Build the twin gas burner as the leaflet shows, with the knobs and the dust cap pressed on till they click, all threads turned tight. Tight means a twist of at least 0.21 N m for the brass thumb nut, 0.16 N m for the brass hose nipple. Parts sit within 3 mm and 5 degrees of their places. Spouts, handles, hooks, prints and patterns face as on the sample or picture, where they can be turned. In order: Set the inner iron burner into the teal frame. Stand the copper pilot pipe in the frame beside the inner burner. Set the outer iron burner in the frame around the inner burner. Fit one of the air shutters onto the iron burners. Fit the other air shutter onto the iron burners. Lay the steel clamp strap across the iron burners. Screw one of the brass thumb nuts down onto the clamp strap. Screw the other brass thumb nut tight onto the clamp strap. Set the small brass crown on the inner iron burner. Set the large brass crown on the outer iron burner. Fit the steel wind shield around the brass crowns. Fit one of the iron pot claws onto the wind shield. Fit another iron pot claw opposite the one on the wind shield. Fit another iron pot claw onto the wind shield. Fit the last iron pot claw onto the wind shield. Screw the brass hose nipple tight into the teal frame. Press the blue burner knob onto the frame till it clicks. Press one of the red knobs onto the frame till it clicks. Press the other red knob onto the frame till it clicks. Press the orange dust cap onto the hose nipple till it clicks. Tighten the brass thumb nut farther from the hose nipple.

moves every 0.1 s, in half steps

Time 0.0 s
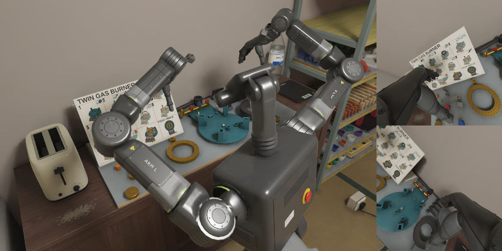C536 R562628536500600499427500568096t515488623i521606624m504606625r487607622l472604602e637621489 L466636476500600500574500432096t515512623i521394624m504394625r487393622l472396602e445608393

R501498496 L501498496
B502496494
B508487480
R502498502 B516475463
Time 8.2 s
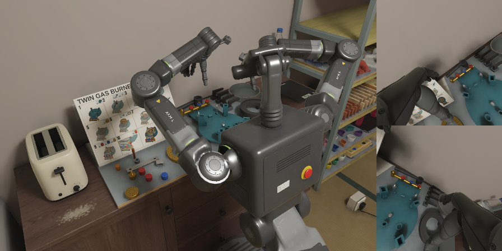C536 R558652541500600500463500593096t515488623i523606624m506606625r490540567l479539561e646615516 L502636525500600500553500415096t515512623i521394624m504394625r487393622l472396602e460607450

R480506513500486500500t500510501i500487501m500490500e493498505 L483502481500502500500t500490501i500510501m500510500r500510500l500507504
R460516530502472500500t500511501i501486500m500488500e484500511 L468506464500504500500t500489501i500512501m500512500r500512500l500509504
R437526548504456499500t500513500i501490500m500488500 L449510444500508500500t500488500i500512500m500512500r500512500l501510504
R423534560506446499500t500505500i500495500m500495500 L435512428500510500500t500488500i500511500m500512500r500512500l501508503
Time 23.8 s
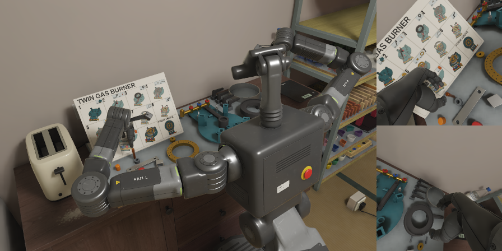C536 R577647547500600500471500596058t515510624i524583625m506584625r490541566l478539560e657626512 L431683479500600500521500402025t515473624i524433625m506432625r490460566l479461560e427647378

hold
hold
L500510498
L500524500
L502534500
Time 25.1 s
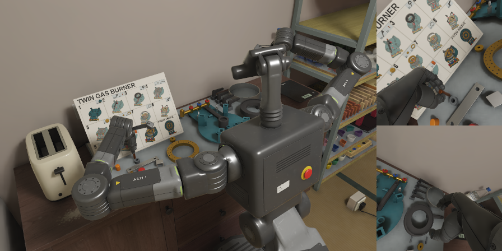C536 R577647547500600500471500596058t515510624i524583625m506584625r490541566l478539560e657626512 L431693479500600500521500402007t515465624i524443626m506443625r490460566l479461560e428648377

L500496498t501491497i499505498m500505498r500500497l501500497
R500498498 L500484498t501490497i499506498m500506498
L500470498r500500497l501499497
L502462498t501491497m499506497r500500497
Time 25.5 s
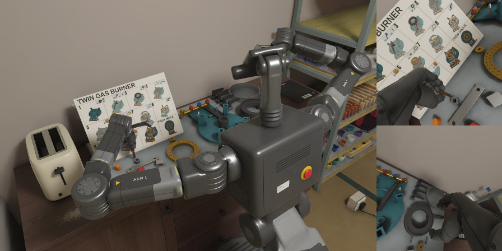C536 R577647547500600500471500596058t515510624i524583625m506584625r490541566l478539560e657626512 L431689479500600500521500402004t515463624i524445625m506444625r490460563l479460556e428648377

L502462498r500500497l500500498
L500476500t500493498i499503499m500504498r500500497l500500498
L500488500t500494498r500500497l500500498
Ll500499498
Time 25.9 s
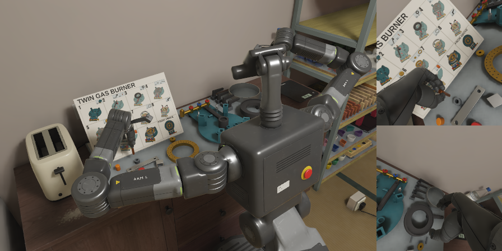C536 R577647547500600500471500596058t515510624i524583625m506584625r490541566l478539560e657626512 L431685479500600500521500402004t515463624i524445625m506444625r491460559l479460553e428647378

Lt500495499r499499498l500499498
Lm500503499
R503508505500506502500t500505500i500495500m500495500 L502488498i500502499r500499499
R507524516497518504500 L506470501t500496499r500498500
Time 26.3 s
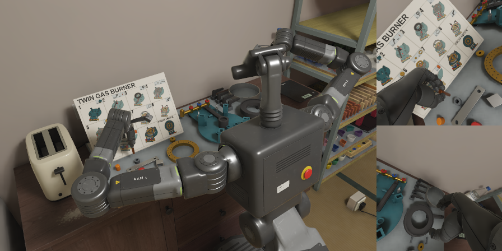C536 R577648548500600500474500597053t515512624i524581625m506581625r490541566l478539560e657626512 L431684479500600500521500402004t515464624i524445625m507444625r490459557l479459552e428646378

R513546531493536505500t500505500i500498500m500498499 L527458509500510498500t500497499i500501500m500502499r500499501l500500501
R518570546489554506500t501518498i499492499m500492498r500500498l501501498 L559460521500522498500t499498499r500500502l500500502
R521586556485566505500t500504500i500498500m500498500r500499500l501500500 L586470531500532500500t499499499i499500500r500501502l500501503
R522592561483570503500t499496501i500501501m500501501r500500501 L601484536500538500500r500501503e493490554
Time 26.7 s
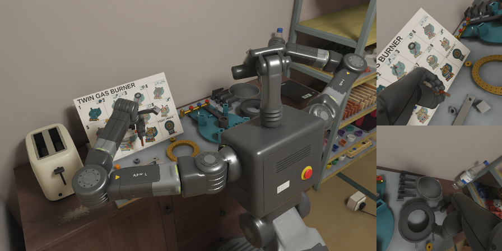C536 R580663557494599492514509599038t516522624i523576625m506576625r490540565l479539559e655629515 L444677484500600500504500400005t515465624i524445625m507444625r490459560l478460554e426645384

R522590561483570503500t499491501m500503501l500500501 L603492536500538498500m500501500l501501502e495490562
R522590559484570501500 L603492536500538498500t501494499i500502499m499503499e497492566
R518580548486558500500 L604494534500540498500t501490498i500504499m499505498r500499499l500500499e499496573
R511562528490536498500 L602492534500540498500t501489497i499505499r500500497l500499498e503494576
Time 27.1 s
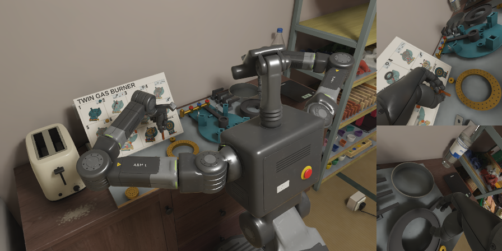C536 R584681569489598484554520582048t515515624i523579626m506578625r490540566l479539560e648629521 L465676492501600500476500403004t515463624i524445625m506444625r490459561l478460555e426643398

R506538511496518499500 L602494534500538498500t501491497m500506497r500500497e508496583
L604492534502538498500t500494498i499504499m500505498r500499497l501499498e513496588
R500500498 L604494534502538498500t500496499i500503499m500504499l500499498e517500588
L601492536502538498500t500497499i500502499m500503499r500499500l500500499e523496589
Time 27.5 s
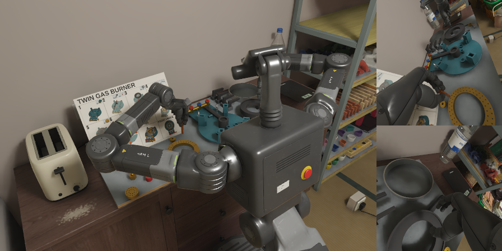C536 R584685569488598484558520579048t515515624i523579626m506578625r490540566l479539560e647630522 L486675500501600500450500413004t515464624i524446626m506445626r490458557l478459552e428642415

R500498498 L601494536500540498500t500498499i500501499r500500502l500501501e530496593
L601494536500540498500m500502499r500501503l501501503
L602494534500538498500t500498500r500501503
L602492534502538498500l500500502
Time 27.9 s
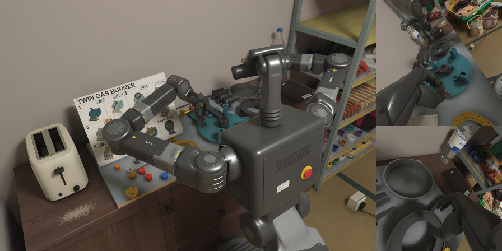C536 R584685570488598484558520579048t515515624i523579626m506578625r490540566l479539560e647630522 L507674508502600499428501431005t515465624i524445625m506445626r490459561l479460555e435642435

L602492534502538498500t500497499r500500502
L602492534502538498500t500497499l500500501e564500586
L600500534502538498500i499500500e569502581
L594510531502536498500t500498499l501501501e572512574
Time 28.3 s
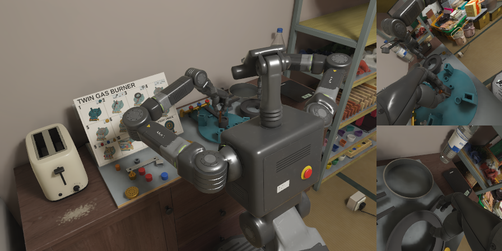C536 R584685570488598484558520579048t515515624i523579626m506578625r490540566l479539560e647630522 L529674516503600499412502453005t515465624i524445625m506445626r490459562l479460556e448642453

L573524523502528498500m500501499r500501501e558522553
L541536511502516498500t500498500i500501500l500500501e532526528
L512534502t500495499m500502499e510522510
L500518498t500491497i500504499m500504498r499499498l500499499e502512502
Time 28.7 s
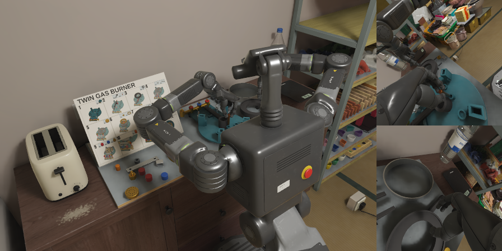C536 R584685570488598484558520579048t515515624i523579626m506578625r490540566l479539560e647630522 L536681519503600499407503462005t515464624i524445625m506444625r490460563l479460557e456647460

Lt500492498r500500497l501500498
Lt500495499i499502499r500500497l501499498
Lt500497499m500503499r500499498l500499498
Lt500497499i500501500m500502499l500500499
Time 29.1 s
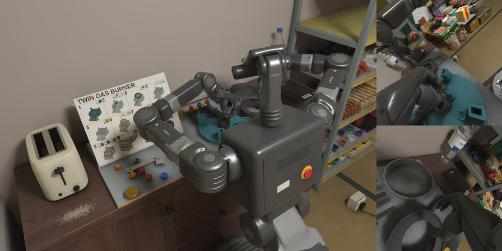C536 R584685570488598484558520579048t515515624i523579626m506578625r490540566l479539560e647630522 L536681519503600500407503462005t515464624i523445625m507444625r490459560l479459554e456647460

Lt500498499i500501500r500500501l500501500
R496496497 L496498497l500501501
R497496495 L495498495r500501502l500500502
Lt500498500r500500502
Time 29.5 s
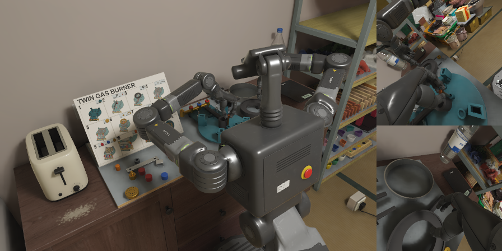C536 R584685569488598484558520579048t515515624i523579626m506578625r490540566l479539560e646630522 L536681519503600500407503462005t515465624i524445626m507444625r490459562l478460556e455647460

Lt500497500l501500501
L500496498t500496499
Lt500497499
L500498498
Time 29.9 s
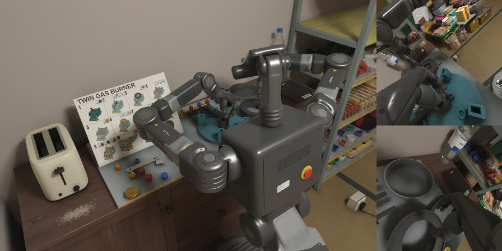C536 R584685569488598484558520579048t515515624i523579626m506578625r490540566l479539560e646630522 L536681519503600500407503462005t515465624i524445626m507444625r490459563l479460557e455647460

L500506498502500500500m500501500
L502514498504500501500t500498500r500500501l500500501
L502520498504500501500
L500522498
